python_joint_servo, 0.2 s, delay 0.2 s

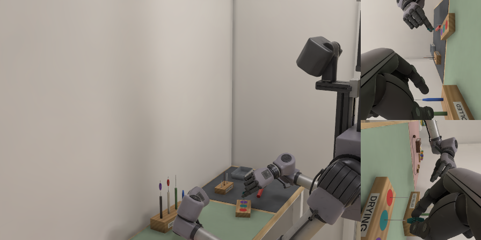R joints 15 29 86 -89 69 58, 556 -222 78, 74 31 -60, -21 95 24, 0, tips 15 36 125, 21 56 126, 5 44 67, -12 42 59, -27 39 55. L joints 28 6 79 -109 70 59, 626 73 112, 75 -37 -54, 25 93 -27, 10, tips 15 -29 125, 22 -64 126, 5 -44 74, -11 -40 66, -27 -38 59. Torso joints 433. Base. Camera -328 1512 882, 55 -80 -24, -82 -57 -2
right.servo_j([0.263, 0.498, 1.508, -1.547, 1.205, 1.004])
right.gripper.move(0.000)
right.move_thumb(0.015, 0.036, 0.125)
right.move_index(0.021, 0.056, 0.126)
right.move_middle(0.005, 0.044, 0.067)
right.move_ring(-0.012, 0.042, 0.059)
right.move_little(-0.027, 0.039, 0.055)
left.servo_j([0.485, 0.105, 1.382, -1.894, 1.230, 1.038])
left.gripper.move(0.010)
left.move_thumb(0.015, -0.029, 0.125)
left.move_index(0.022, -0.064, 0.126)
left.move_middle(0.005, -0.044, 0.074)
left.move_ring(-0.011, -0.040, 0.066)
left.move_little(-0.027, -0.038, 0.059)
torso.move(0.433)
base.move(0.000, 0.000, 0.000)

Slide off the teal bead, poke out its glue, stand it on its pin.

right.servo_j([0.256, 0.492, 1.497, -1.545, 1.202, 0.986])
right.move_thumb(0.017, 0.042, 0.123)
right.move_index(0.021, 0.049, 0.124)
right.move_ring(-0.011, 0.041, 0.060)
left.move_thumb(0.014, -0.028, 0.125)
left.move_ring(-0.012, -0.040, 0.065)
